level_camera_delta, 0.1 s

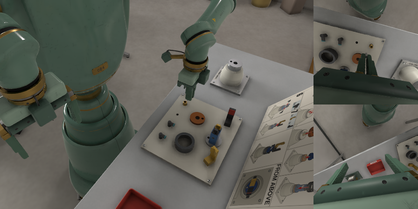R -215 409 287, 0 100 0, 70 0 71, 110. L 109 564 547, 0 100 -1, 52 1 85, 5. Base. Camera 635, 0 74 67, 100 0 0

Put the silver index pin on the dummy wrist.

R500500500 L538475531501500500495 B500500500
